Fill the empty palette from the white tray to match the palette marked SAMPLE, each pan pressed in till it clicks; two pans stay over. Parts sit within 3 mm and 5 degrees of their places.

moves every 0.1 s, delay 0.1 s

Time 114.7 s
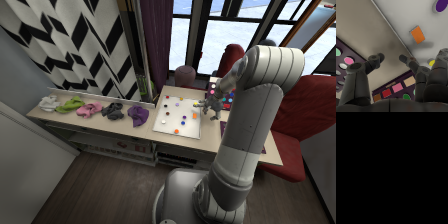C551 R573675388497600503440496580039t500468676i530622660m500530678r470624657e555539315

R454500531500499500500
R454500531
R454500531500500500500
R455500531
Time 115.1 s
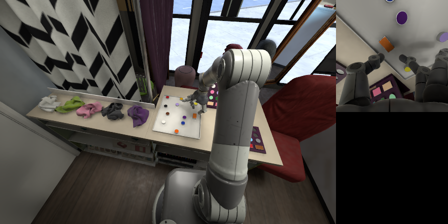C551 R550675403498600503440497580038t500468676i530622660m500530678r470624657e544546325

R454500532500500500500
R456500531
R460501528500500500500
R465503524
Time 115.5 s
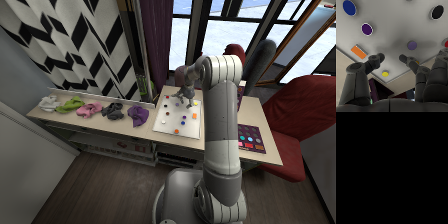C551 R530675417498600502440498580038t500468676i530622660m500530678r470624657e535555333

R475506517500499500500
R484509511
R493507505501500500500
R499504501
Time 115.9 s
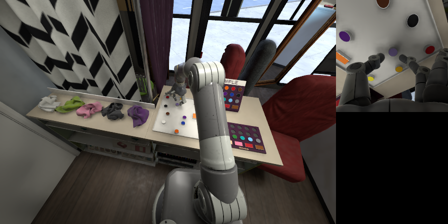C551 R520678424499600501439499580038t500468676i530622660m500530678r470624657e531561337

hold
R501500500
hold
hold
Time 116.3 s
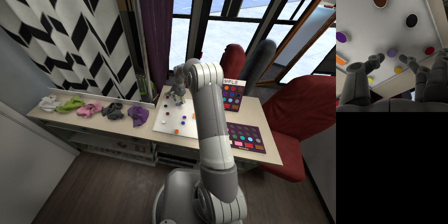C551 R520678424499600502440498580038t500468676i530622660m500530678r470624657e531561337

R500507500
R501513500
R501513500
R500509500
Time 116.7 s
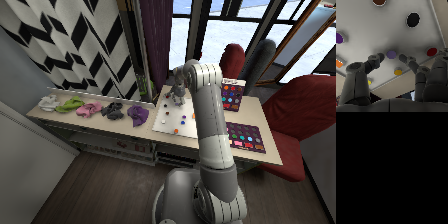C551 R520683424499600501440498580038t500468676i530622660m500530678r470624657e531563338

R500505499
hold
R500500500
hold
Rt500504500i500503497m500495500
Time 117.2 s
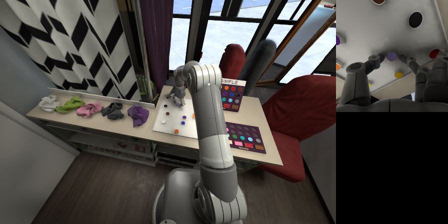C551 R520684424499600502440498580038t500468676i530622660m500530678r470624657e531563339

Rt500511500m500489500
Rt500502500i500502499m500496499r500498502
Rt500502500i500503497m500497500r500501500
Rt500501500m500496499r500500501
Rt500503499i500497502m500495499r500496504
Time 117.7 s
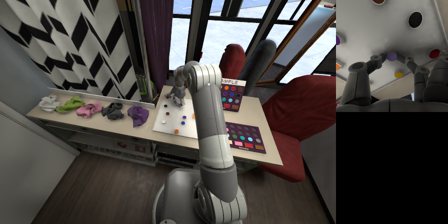C551 R520684424499600502440498580028t500472676i530623659m500524678r470624657e531563339

R500498500i500494505
R500491500t500503499i500493505
R502483498i500494505r500498502
R513480491i500496503
